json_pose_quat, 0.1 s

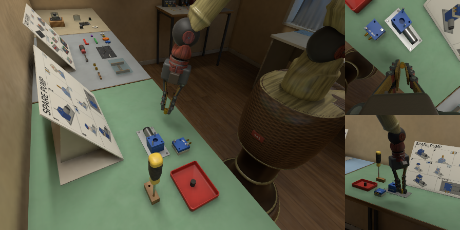R 532 -230 89, 15 -6 -99, 73 -67 15, 14. Camera 835 240 533, -44 -62 -66, -85 53 6
{"arm": {"position": [0.532, -0.230, 0.089], "rotation": [0.059, 0.911, 0.405, 0.057], "gripper": 0.014}}

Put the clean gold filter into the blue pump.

{"arm": {"position": [0.568, -0.198, 0.112], "rotation": [0.083, 0.905, 0.407, 0.090], "gripper": 0.011}}
